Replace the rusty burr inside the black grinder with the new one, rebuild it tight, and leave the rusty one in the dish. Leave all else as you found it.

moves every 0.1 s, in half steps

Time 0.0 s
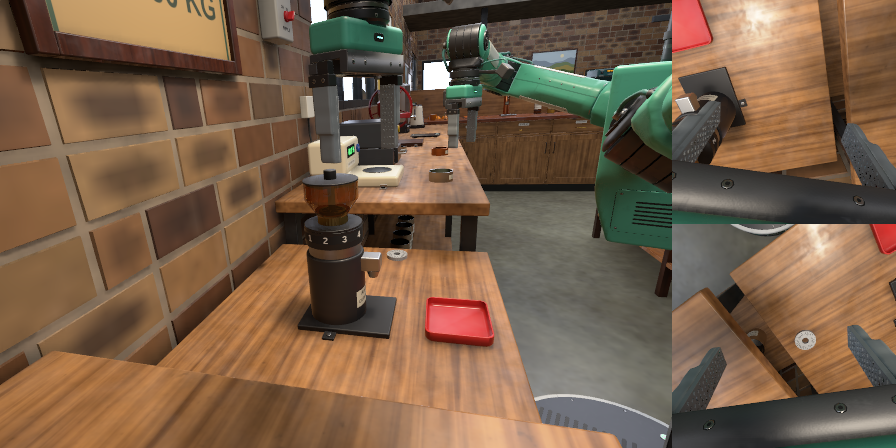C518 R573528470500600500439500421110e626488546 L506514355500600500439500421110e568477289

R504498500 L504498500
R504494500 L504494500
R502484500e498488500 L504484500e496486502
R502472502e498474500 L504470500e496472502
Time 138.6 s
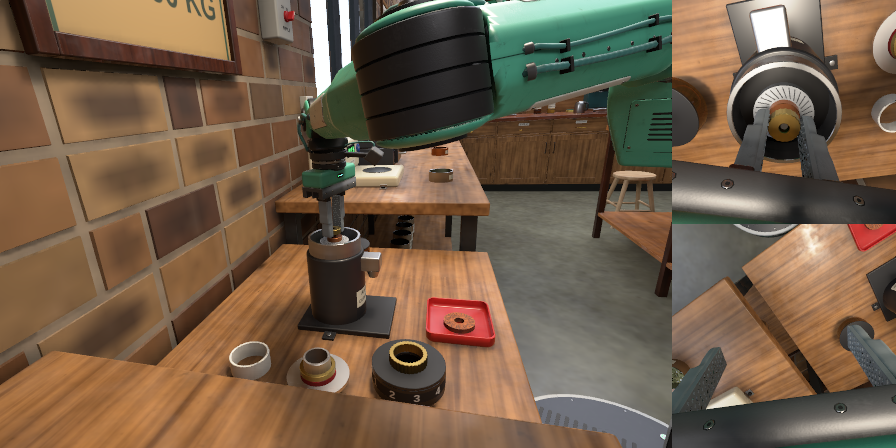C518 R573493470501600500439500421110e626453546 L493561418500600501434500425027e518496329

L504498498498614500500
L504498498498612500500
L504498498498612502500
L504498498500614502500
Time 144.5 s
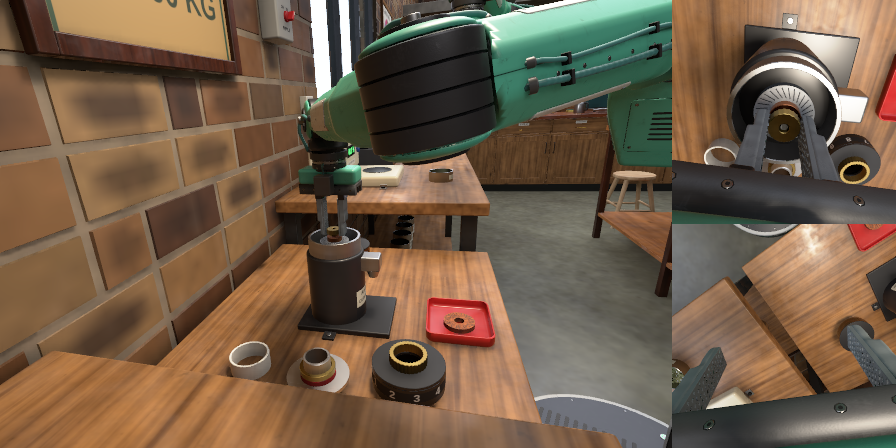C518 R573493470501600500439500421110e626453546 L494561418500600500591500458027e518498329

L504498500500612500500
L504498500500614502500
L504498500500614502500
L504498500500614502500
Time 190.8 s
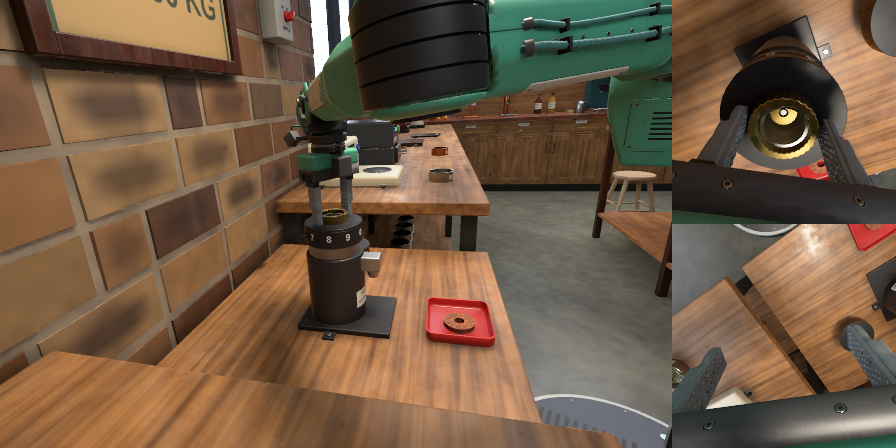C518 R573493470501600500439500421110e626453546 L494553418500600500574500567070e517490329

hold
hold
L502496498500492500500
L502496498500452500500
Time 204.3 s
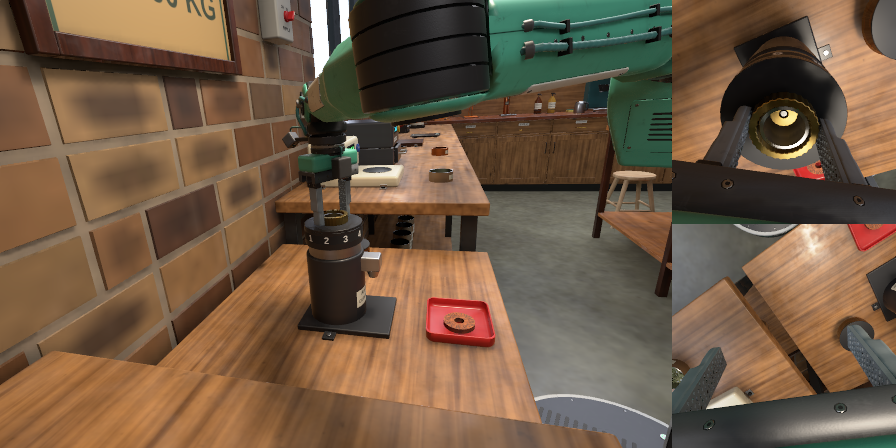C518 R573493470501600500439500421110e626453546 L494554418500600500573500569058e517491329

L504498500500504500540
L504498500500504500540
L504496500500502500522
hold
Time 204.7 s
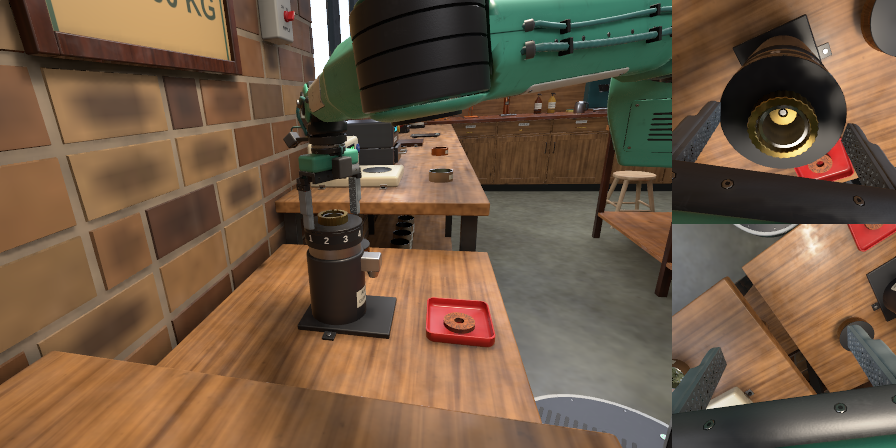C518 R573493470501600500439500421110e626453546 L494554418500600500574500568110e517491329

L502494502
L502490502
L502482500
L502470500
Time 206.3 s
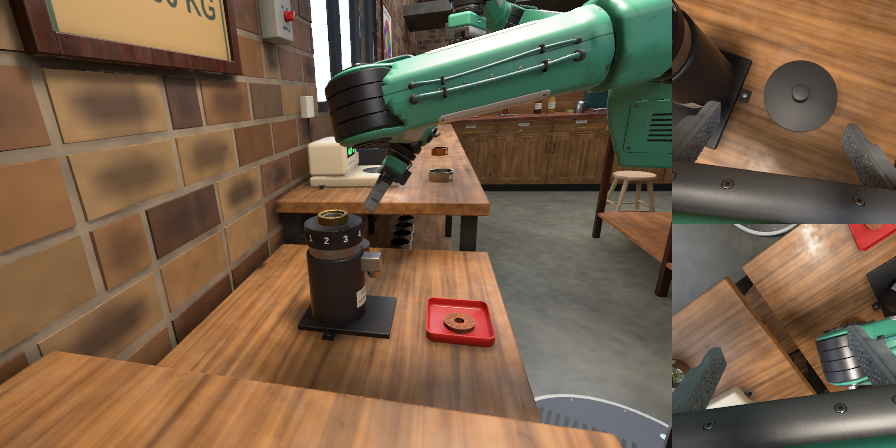C518 R573493470501600500439500421110e626453545 L514563463441580487501516599110e510501384

L504588534518472536500
L496584518518474532500
L492570506516480526500
L492546500510488518500
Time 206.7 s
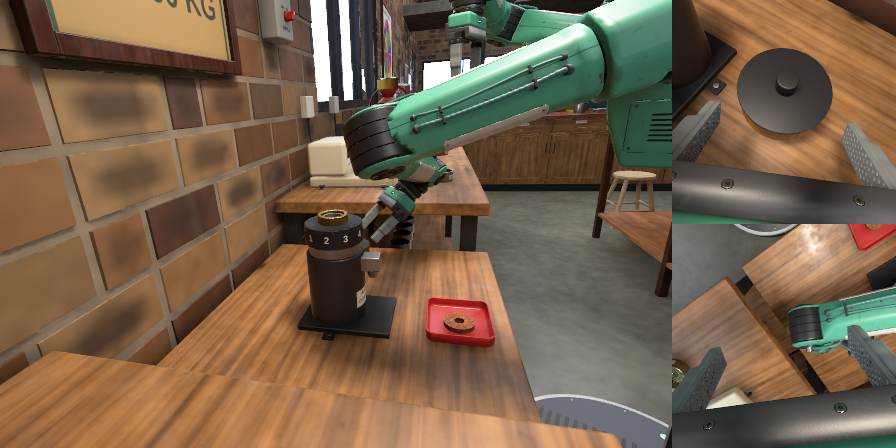C518 R573493470500600500439500421110e626453545 L513580467427566484481502598110e516515395

L496524498506494510500
hold
hold
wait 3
L500500498
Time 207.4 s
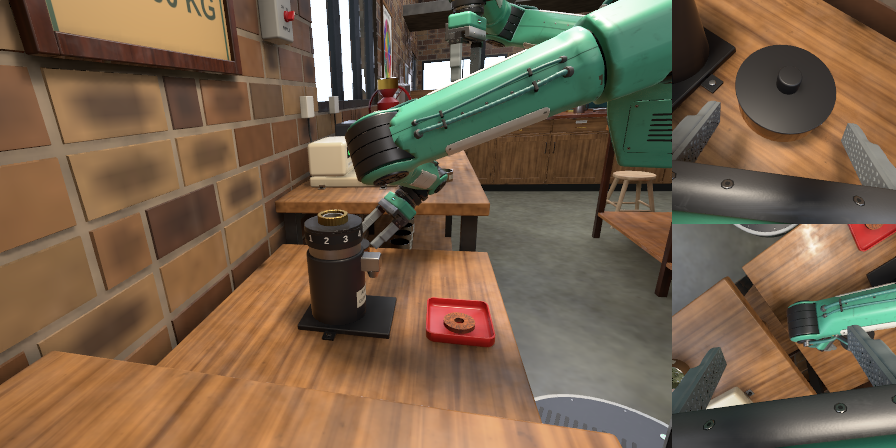C518 R573493470500600500439500421110e626453545 L512582467425564484479500598110e517517396

hold
hold
hold
L488508496
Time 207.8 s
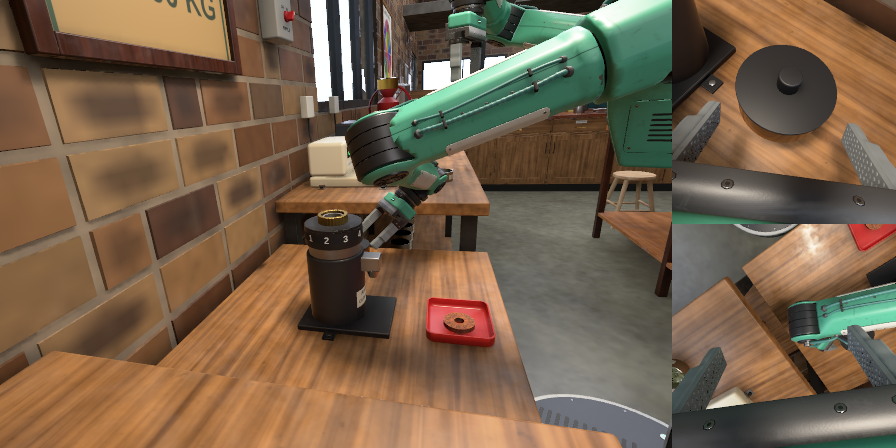C518 R573493470500600500439500421110e626453545 L512583466425564484480500598110e517518396

L474520494
L468526492
L466528492
L464530492
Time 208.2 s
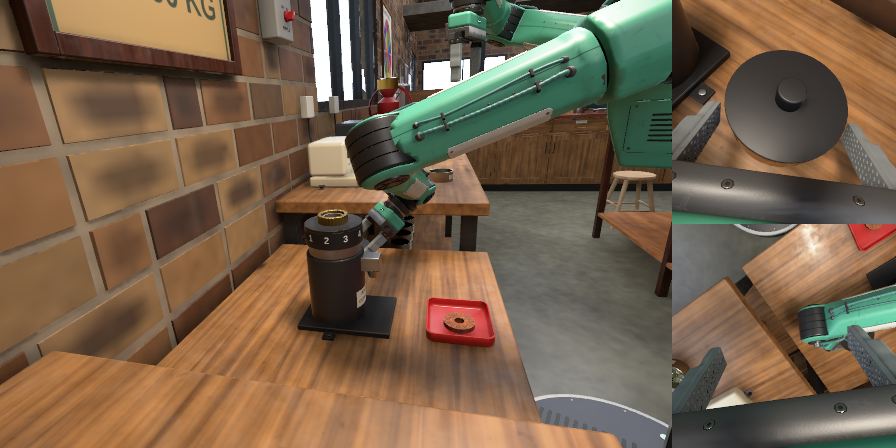C518 R573493470500600500439500421110e626453545 L504589465425564484479500598110e517519393

L466528492e502504496
L476520494e502500500
L486510496
L496504498
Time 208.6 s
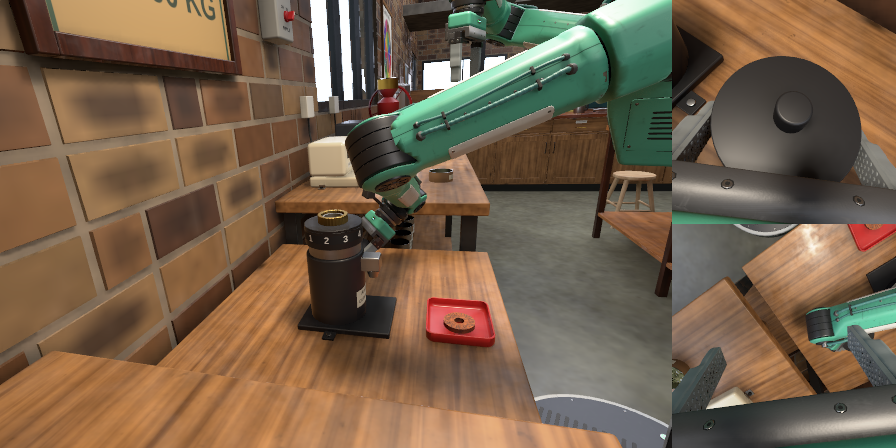C518 R573493470500600500439500421110e626453545 L499594464425564484479500598110e517519392

hold
hold
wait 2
L502498500500500500488
hold
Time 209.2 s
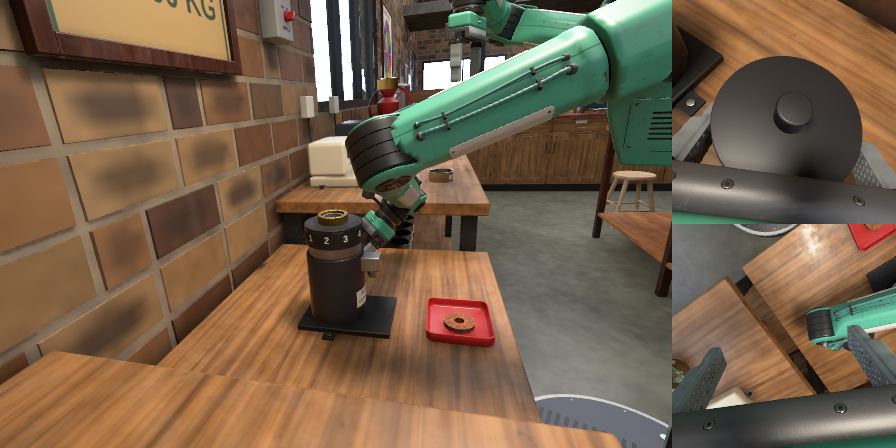C518 R573493470500600500439500421110e626453545 L499594464425564484479500598103e517519392

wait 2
L502496500500500500493
L502492500500500500504
L502486500
L502478498
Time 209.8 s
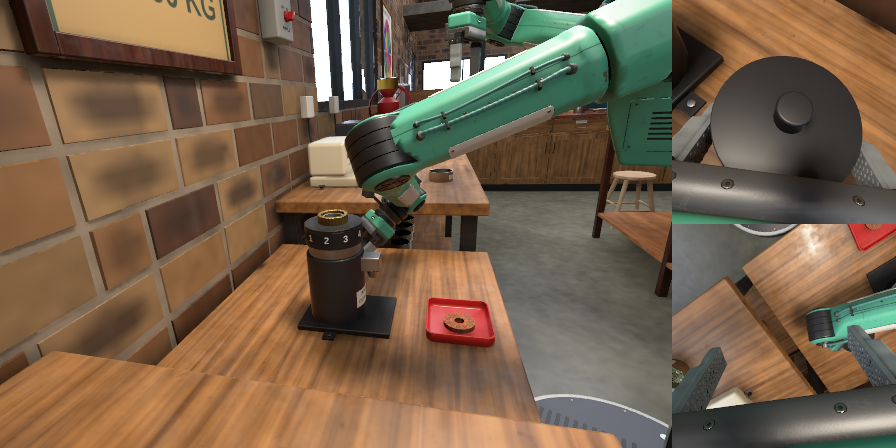C518 R573493470501600500439500421110e626453545 L499593464425565484480500598103e517519392

L500466498
L500450498500504502500
L502432498500506502500
L502412496500508500500
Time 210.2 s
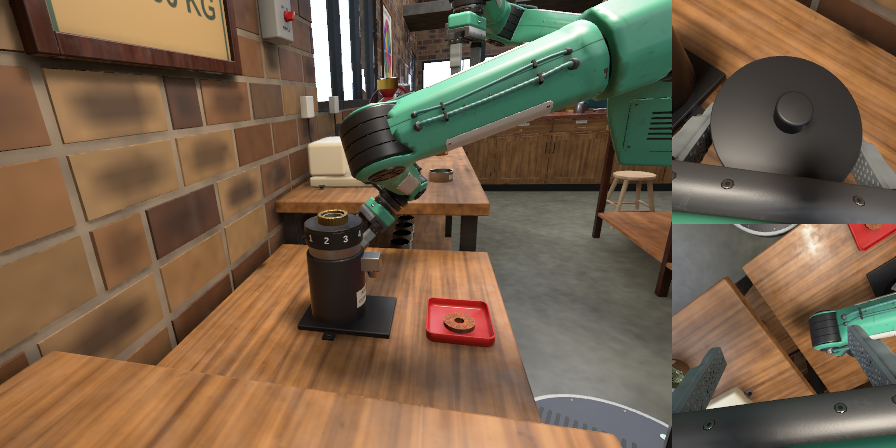C518 R573493470501600500439500421110e626453545 L499582463424564486482500598103e514513389

L500400492500510500500
L498396488500510500500e480440472
L498396482500510500500
L496396476498510502500
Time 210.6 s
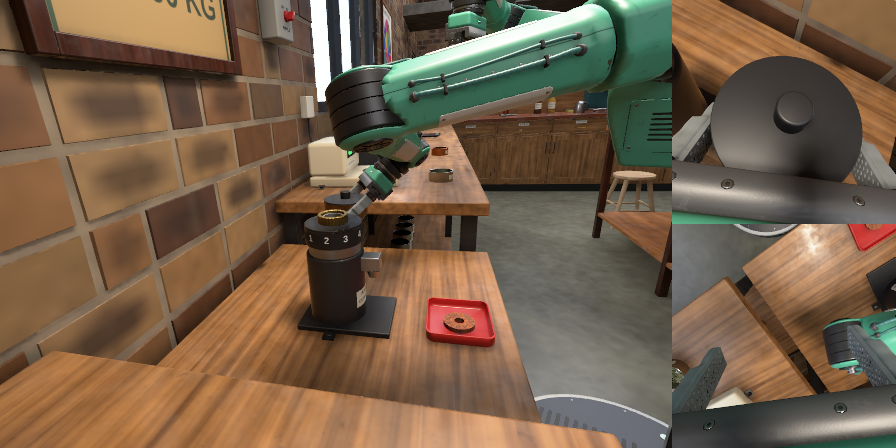C518 R573493470501600500439500421110e626453545 L498560461424565493490500600103e510501381

L496400468498510502500
L496404460500510500500
L495408452500510500500
L493416442500510502500
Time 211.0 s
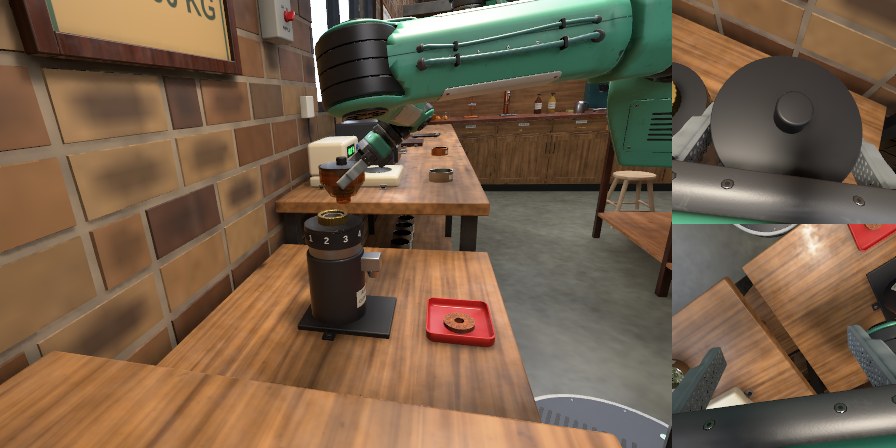C518 R573493470500600500439500421110e626453545 L497539452424565499498500600103e508489368

L491426430500510502500e507456408
L489442418500510500500
L487464410500510500500
L487486404500508502500
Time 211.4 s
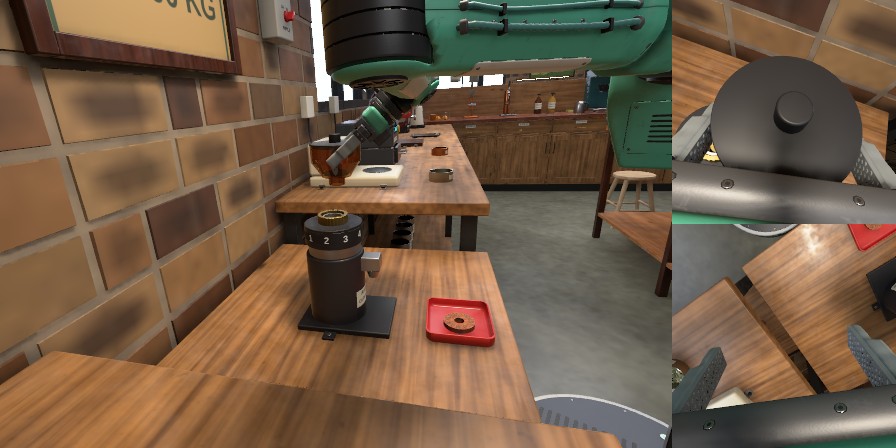C518 R573493470500600500439500421110e626453545 L494527435424564505507500600103e511482343

L489512412498508502500
L493536432498508500500
L496540458500508500500
L500532480
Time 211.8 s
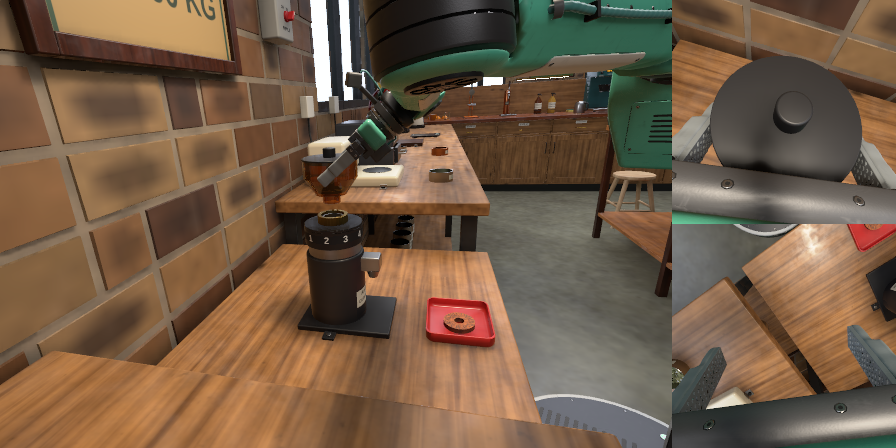C518 R573493470500600500439500421110e626453545 L491533419424564510513500599103e519485324

L502520494500502500500
hold
hold
L504496500
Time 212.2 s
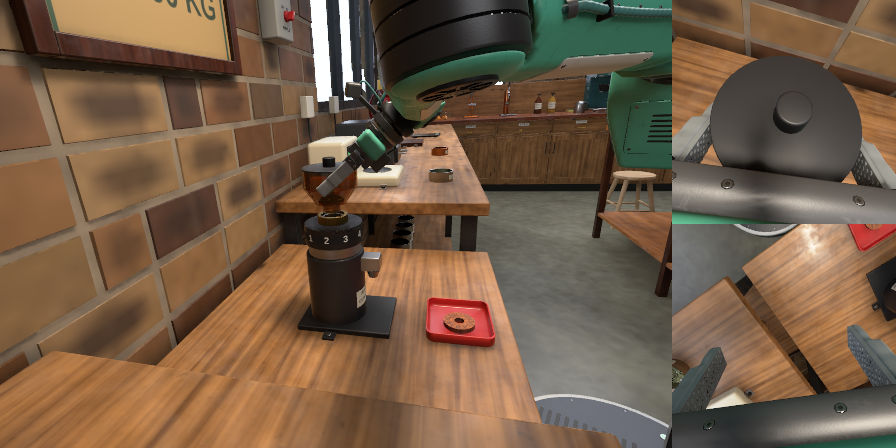C518 R573493470501600500439500421110e626453545 L491536418424564511514500599103e520486322

hold
hold
hold
L504496502
hold
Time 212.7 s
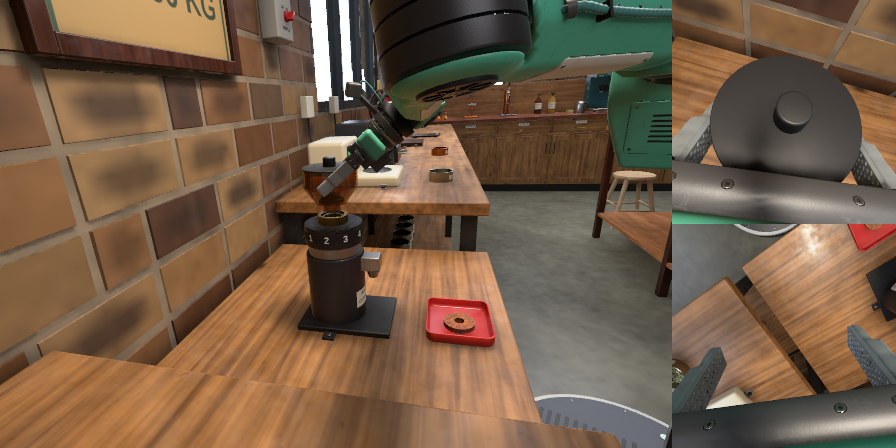C518 R573493470501600500439500421110e626453545 L491536418424564511514500599103e520486322

L504496502
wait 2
L504500500
L504504500
L504508500
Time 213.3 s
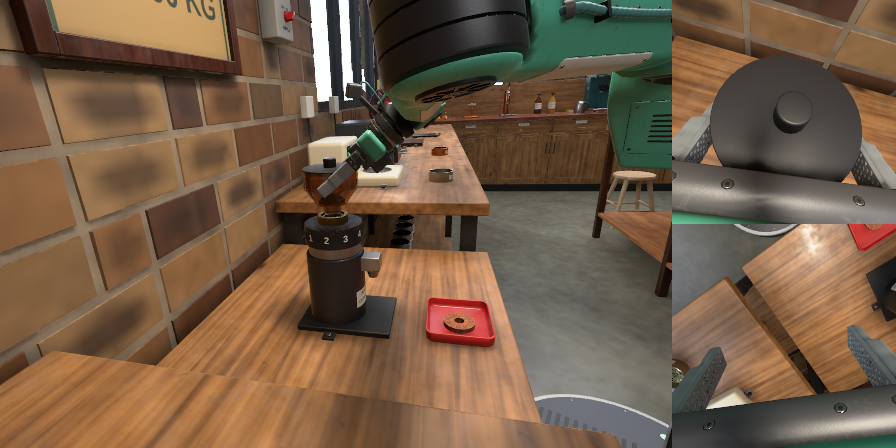C518 R573493470501600500439500421110e626453545 L492537419424564511514500599103e520486323

L504508500e498498504
L504508500e498498504
L504510500e498502506
Le498506504
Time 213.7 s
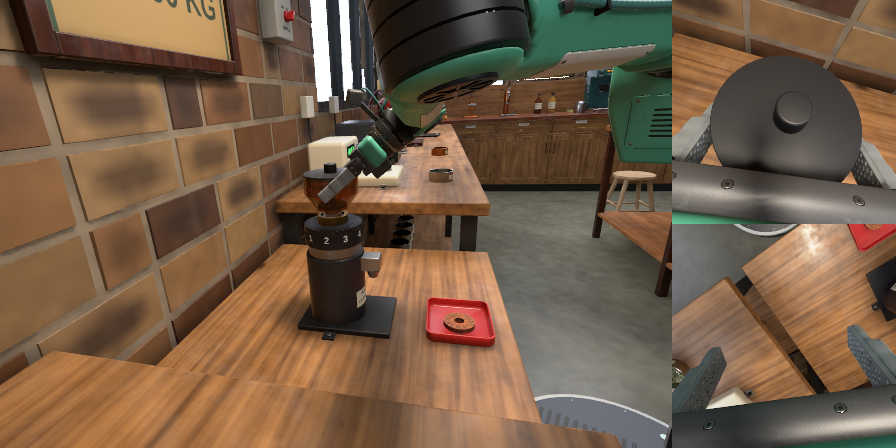C518 R573493470501600500439500421110e626452546 L492540418424564511514500599103e520486323

hold
L504496500
hold
hold
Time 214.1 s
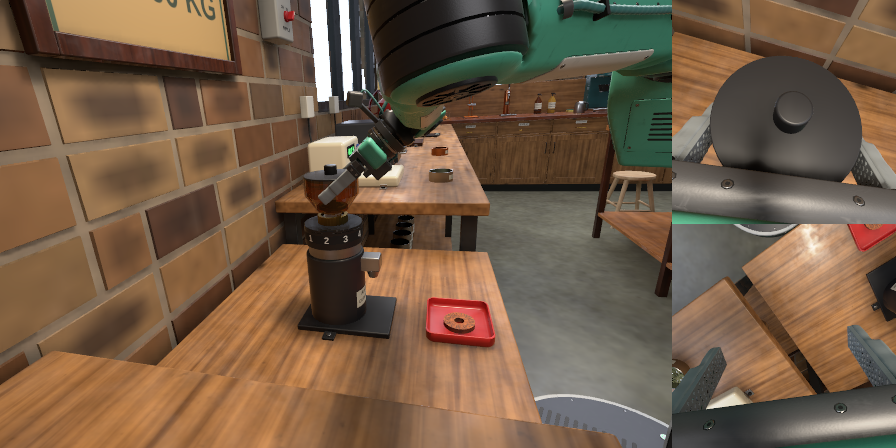C518 R573493470500600500439500421110e626453546 L492540418424564511514500599103e520487323

hold
L502508500
L504516500
L504510500
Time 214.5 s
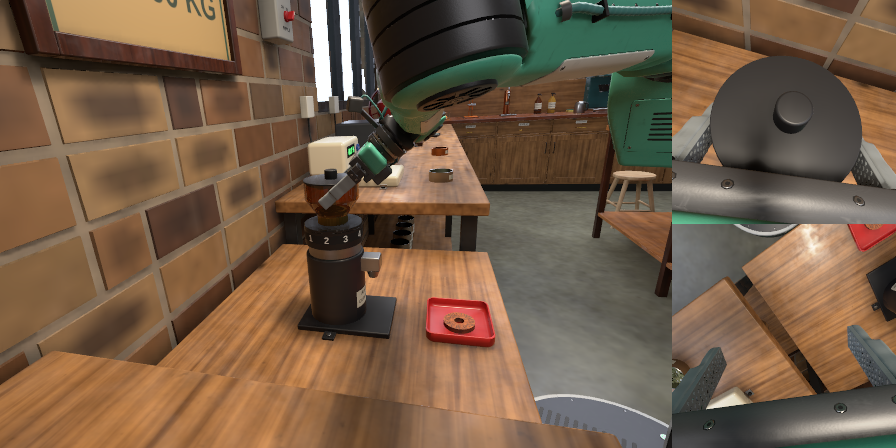C518 R573493470501600500439500421110e626453546 L492542418424564511514500599103e520487323

hold
hold
L504502500500500500510
hold
hold
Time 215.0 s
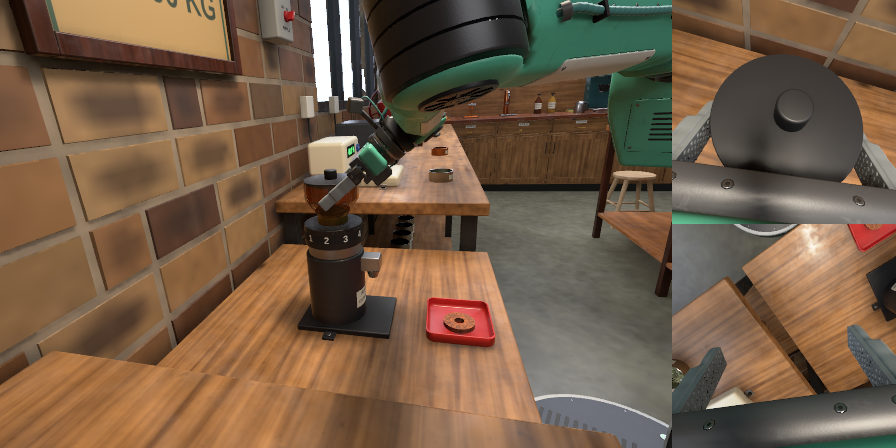C518 R573493470501600500439500421110e626453546 L492543418424564511514500599110e520488323

hold
L506494500
L512490500
L520478498
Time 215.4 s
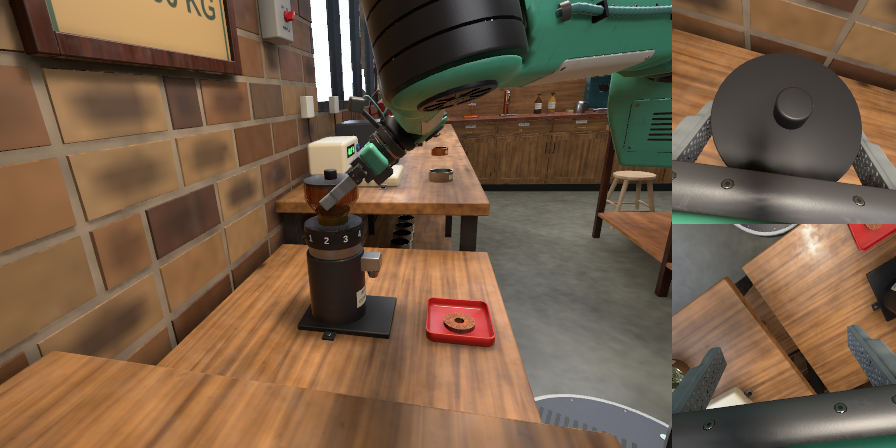C518 R573493470501600500439500421110e626453546 L493542418424564511514500599110e520487323

L530464496
L538444494
L542424494
Re498504500 L540408496e498466502
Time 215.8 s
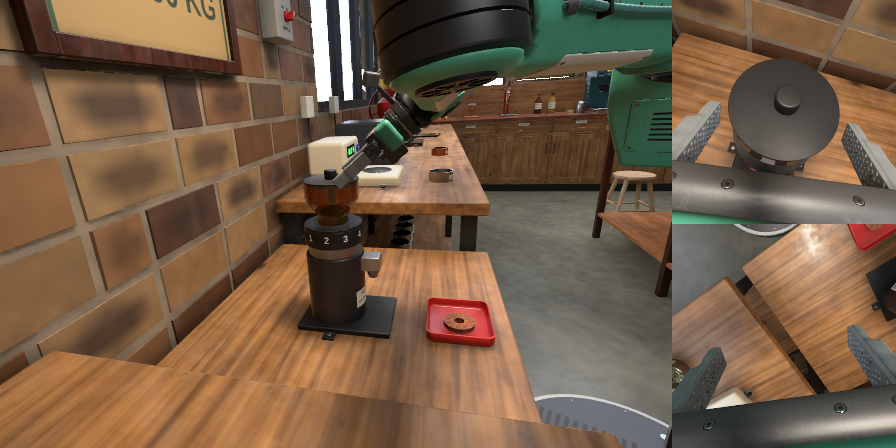C518 R573493470501600500439500421110e626453546 L500530417424564511514500599110e520484322

L536398496
L532394496
L528396496
L524410498
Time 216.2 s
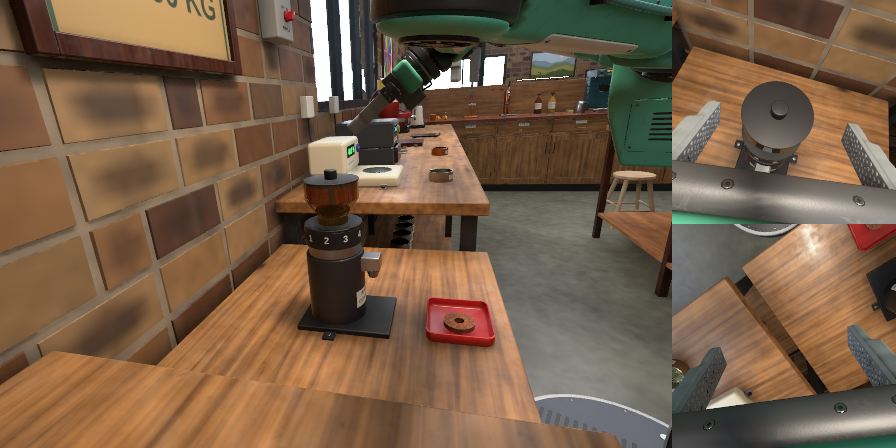C518 R573493470501600500439500421110e626453546 L507508416424564511514499599110e520476323

L516432498
L510458500
hold
hold
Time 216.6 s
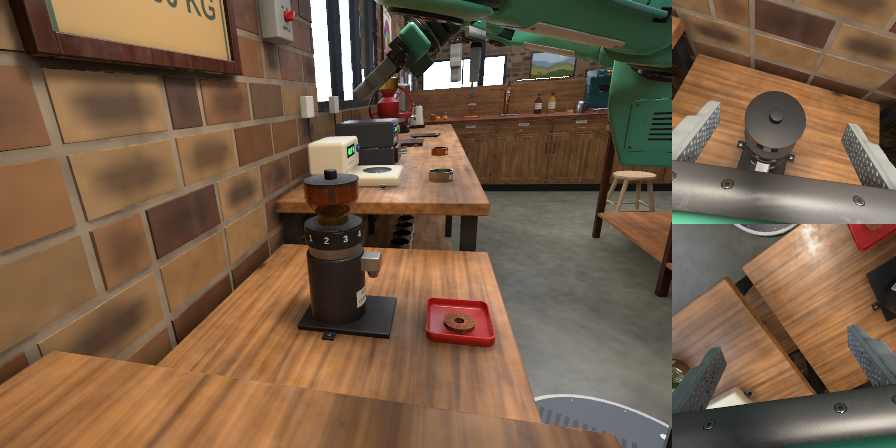C518 R573493470501600500439500421110e626453546 L509498416424564511514499599110e520473324

hold
L504498500
hold
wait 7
L502498500498500500500
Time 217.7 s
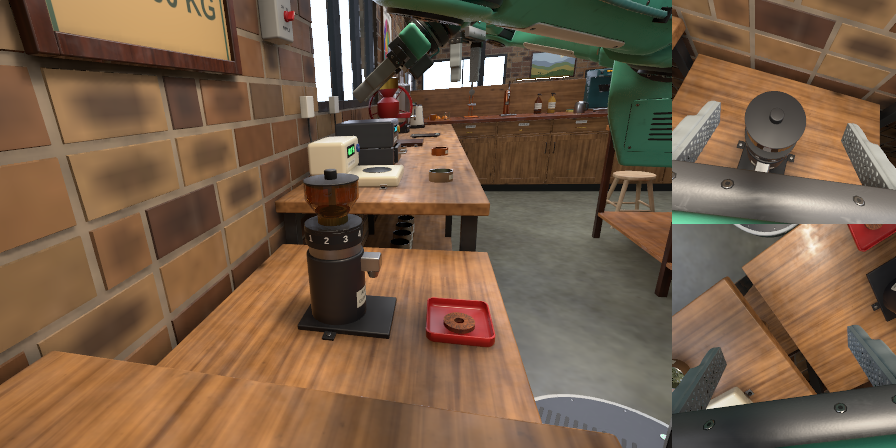C518 R573493470501600500439500421110e626453546 L509498416424564511514500599110e520473324

hold
hold
hold
hold
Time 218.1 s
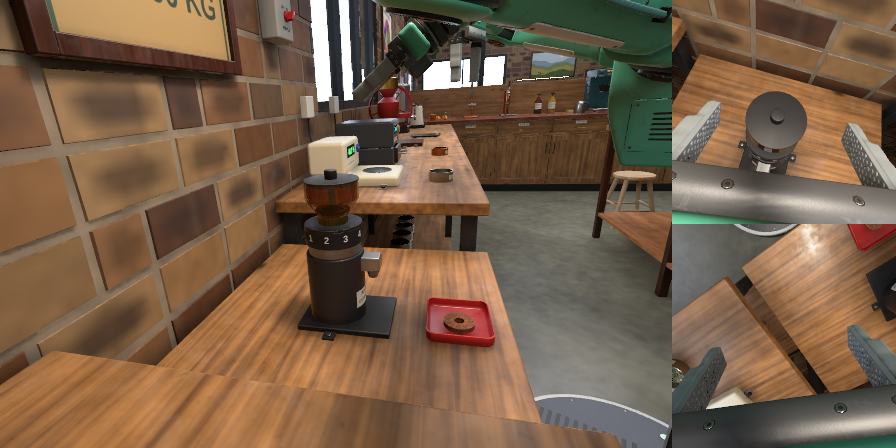C518 R573493470501600500439500421110e626453546 L509498416424565510514500599110e520473324

done
